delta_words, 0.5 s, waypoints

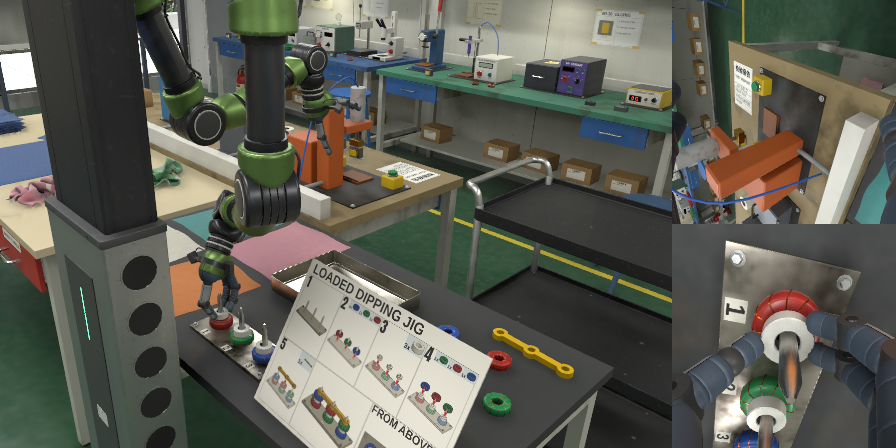R -256 761 1217, 0 100 0, 49 0 87, 27, tips 0 -21 145, 12 23 146, -12 22 146. L 22 456 1689, 55 67 51, -49 74 -46, 126, tips 0 75 145, 12 -74 147, -12 -74 147. Base. Camera 814, 1 41 91, 100 -2 0

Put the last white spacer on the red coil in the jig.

R down 7 away 1 close 15t500510497i500492498m500492497 L right 0 tipaway 0 B500500500
